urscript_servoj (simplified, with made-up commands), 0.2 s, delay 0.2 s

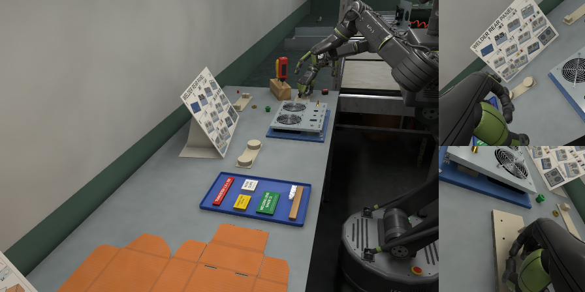R joints 68 63 -80 81 115 -52 -57, 512 -324 20, 2 4 -100, 50 86 4, 0, tips 18 35 106, 19 54 108, 6 43 70, -10 41 62, -21 40 56. L joints 127 69 -90 122 91 -90 54, 403 265 329, -1 -1 -100, -100 1 1, 61, tips 14 -6 125, 19 -31 88, 4 -132 119, -9 -33 68, -19 -34 62. Torso joints 423. Base. Camera 315 1497 690, 33 -82 -47, -94 -34 -7
right: servoj([1.1792, 1.1075, -1.3987, 1.4062, 2.0092, -0.9123, -1.0015])
right: rq_move(255)
right: set_thumb([0.018, 0.035, 0.106])
right: set_index([0.019, 0.054, 0.108])
right: set_middle([0.006, 0.043, 0.070])
right: set_ring([-0.010, 0.041, 0.062])
right: set_little([-0.021, 0.040, 0.056])
left: servoj([2.2087, 1.1956, -1.5626, 2.1331, 1.5833, -1.5705, 0.9339])
left: rq_move(94)
left: set_thumb([0.014, -0.006, 0.125])
left: set_index([0.019, -0.031, 0.088])
left: set_middle([0.004, -0.132, 0.119])
left: set_ring([-0.009, -0.033, 0.068])
left: set_little([-0.019, -0.034, 0.062])
set_torso([0.423])
set_base([0.000, 0.000, 0.0000])

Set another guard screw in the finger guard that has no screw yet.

right: servoj([1.1906, 1.1151, -1.3945, 1.4188, 2.0041, -0.9230, -0.9868])
right: rq_move(253)
right: set_thumb([0.018, 0.035, 0.105])
right: set_index([0.019, 0.052, 0.107])
right: set_little([-0.021, 0.040, 0.057])
left: rq_move(93)
left: set_thumb([0.014, -0.005, 0.125])
left: set_ring([-0.010, -0.033, 0.067])
left: set_little([-0.018, -0.034, 0.062])
set_base([0.000, 0.000, -0.0001])
